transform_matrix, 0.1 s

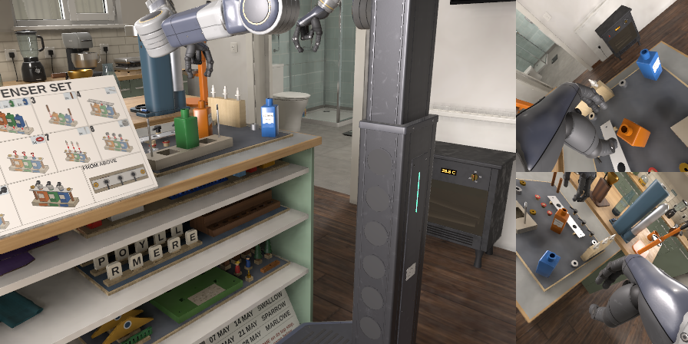R 384 -299 1172, 0 0 -100, 92 39 0, 34, tips 15 22 124, 24 72 126, 6 71 125, -10 40 66, -21 39 59. L 587 15 1108, 0 0 -100, 1 100 0, 52, tips 15 -13 124, 24 -79 126, 6 -81 125, -10 -40 66, -21 -39 59. Base. Camera -580 916 1247, 67 -67 -32, -71 -70 -3
right matrix: -0.391 0.920 -0.002 0.384 0.920 0.391 -0.001 -0.299 0.000 -0.002 -1.000 1.172; gripper: 0.034; thumb: 0.015 0.022 0.124; index: 0.024 0.072 0.126; middle: 0.006 0.071 0.125; ring: -0.010 0.040 0.066; little: -0.021 0.039 0.059
left matrix: -1.000 0.011 -0.001 0.587 0.011 1.000 0.002 0.015 0.001 0.002 -1.000 1.108; gripper: 0.052; thumb: 0.015 -0.013 0.124; index: 0.024 -0.079 0.126; middle: 0.006 -0.081 0.125; ring: -0.010 -0.040 0.066; little: -0.021 -0.039 0.059
base: 0.000 0.000 0.000

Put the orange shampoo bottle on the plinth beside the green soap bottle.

right little: -0.021 0.039 0.058
left matrix: -1.000 0.011 -0.002 0.587 0.011 1.000 0.003 0.015 0.002 0.003 -1.000 1.086; gripper: 0.042; thumb: 0.015 -0.016 0.124; index: 0.024 -0.074 0.126; middle: 0.006 -0.076 0.125; ring: -0.011 -0.040 0.067
